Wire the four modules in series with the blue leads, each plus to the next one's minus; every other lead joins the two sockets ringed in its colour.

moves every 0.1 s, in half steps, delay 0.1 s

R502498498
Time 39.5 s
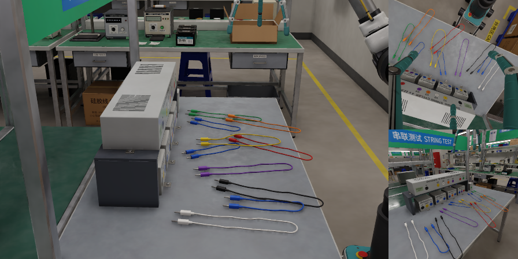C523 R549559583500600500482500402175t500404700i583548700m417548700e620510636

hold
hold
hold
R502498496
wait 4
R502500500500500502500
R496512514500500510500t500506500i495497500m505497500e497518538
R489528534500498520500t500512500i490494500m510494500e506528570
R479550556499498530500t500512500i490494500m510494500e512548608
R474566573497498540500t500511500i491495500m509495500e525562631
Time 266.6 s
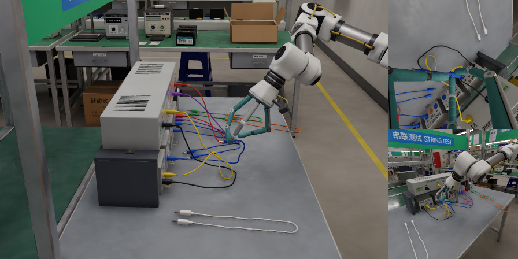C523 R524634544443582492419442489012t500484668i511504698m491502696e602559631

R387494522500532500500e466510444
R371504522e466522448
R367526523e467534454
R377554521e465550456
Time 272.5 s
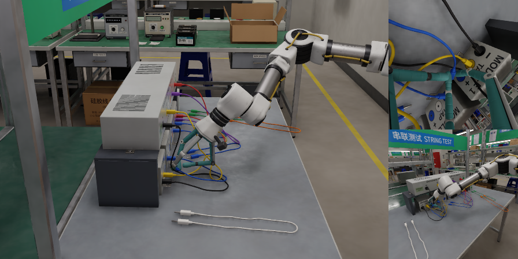C523 R484662548437578496423437495014t500484668i492501691m513490685e590580616

Ri491489493m507503498
hold
hold
hold
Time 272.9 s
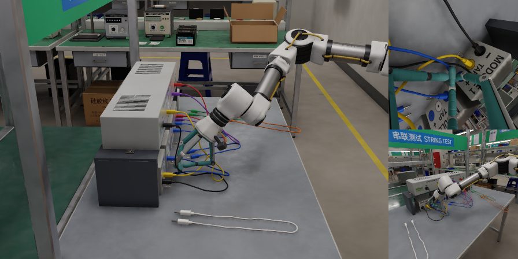C523 R484662548437578496423437495018t500484668i491498689m517487682e590580616

hold
R508498497
R514498498
R518496498
R518496498
R514496498
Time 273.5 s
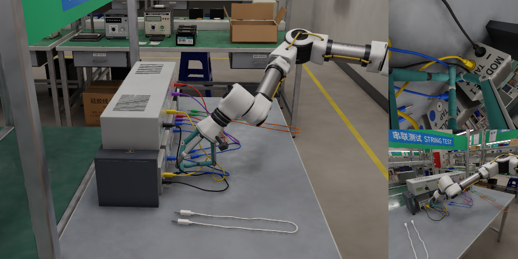C523 R486662548437578496423437495019t500484668i491498689m517487682e591579617

hold
hold
hold
Ri513505508m490509510
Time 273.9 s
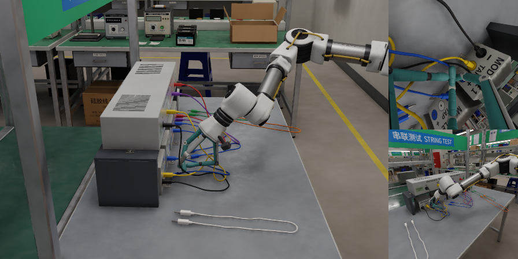C523 R487661548437578496423437495019t500484668i491498689m517487682e591579618

Ri525512510m478516513
Ri524511508m477515513
Ri515505503m477515510
Rm484509506
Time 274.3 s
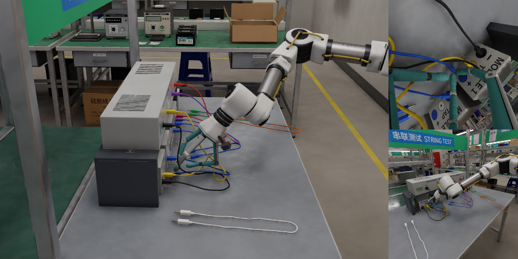C523 R487661548437578496423437495018t500484668i516509699m490506698e591579618

Rm490506503
Ri501501500
R502498498
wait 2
R502498498498506498500
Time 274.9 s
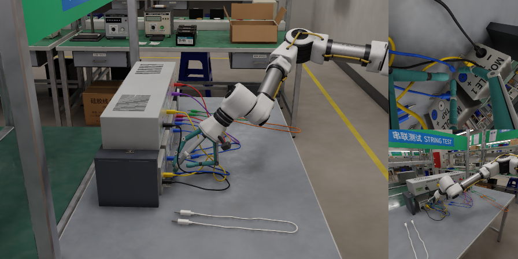C523 R487661548437578496423437495024t500484668i517510699m483510700e591579618

R500500496494514495500
R501500494489524491500
R499502492485532488500
R499502490483536486500e488508466
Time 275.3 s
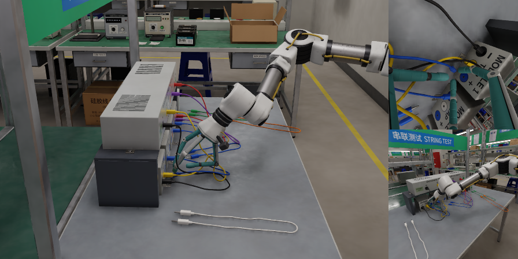C523 R487662547440580499420441509024t500484668i517510699m483510700e590580616

R499502492482538484500e486506462
R497502492482540484500e488506462
R497500492482540484500e490504463
R499502492483536486500
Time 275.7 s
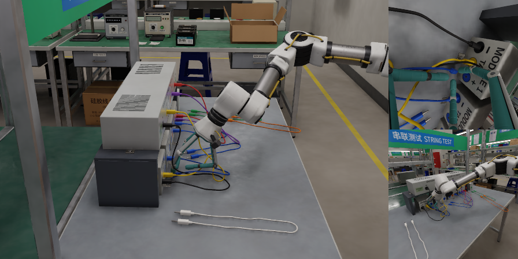C523 R487663547447585502419448528024t500484668i517510699m483510700e588580610

R499502492485532488500
R499502494489524491500
R498504496493518493500
R498502496494510495500
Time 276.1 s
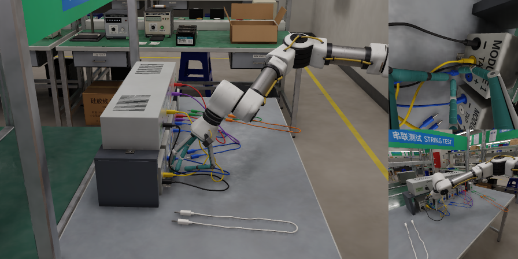C523 R487664546452588503422456544024t500484668i517510699m483510700e587581606

R500500496
hold
hold
R500506498
R500512496
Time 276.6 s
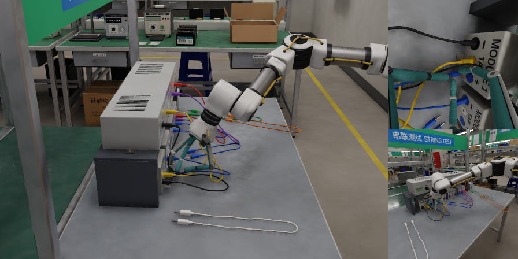C523 R487664546453588503422457546024t500484668i517510699m483510700e587582606

R500512496
hold
hold
hold
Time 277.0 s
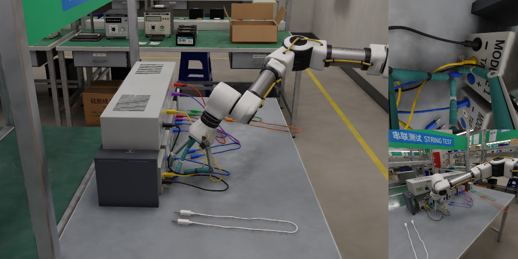C523 R486666545453588503422457546024t500484668i517510699m483510700e587583605

R502500498500502498500i495497501m506497501
Ri488493496m512493496
Ri488493496m512493496
Ri488493495m512493495
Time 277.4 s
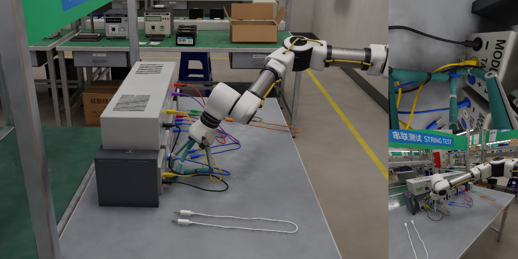C523 R486666545454589503422458547013t500484668i511505698m490504698e586583605

Ri488495495m513495495
Ri488496495m513497495
Ri488498496m512499496
hold
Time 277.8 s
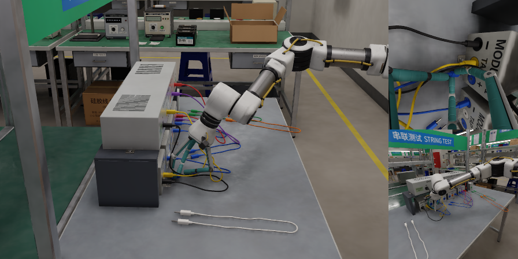C523 R486666545454589503422458547011t500484668i510503697m491502697e586583605

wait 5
R504500500
R506506505
R507508507
R507510507
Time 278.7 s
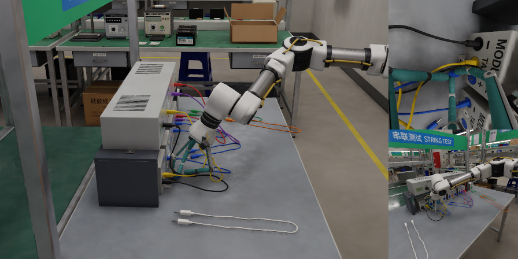C523 R487667546454589503422458546011t500484668i511503697m491502697e587583605

R506506505
R506504505502498500500
R508494503508490503500
R512482501513478508500
